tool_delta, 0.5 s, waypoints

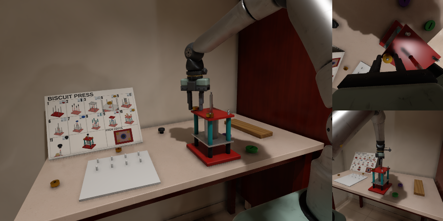R 113 193 792, 0 100 0, 87 0 -50, 36. Base. Camera 387, -1 24 97, 100 6 0

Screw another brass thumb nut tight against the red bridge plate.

R500500500500500501464 B500500500
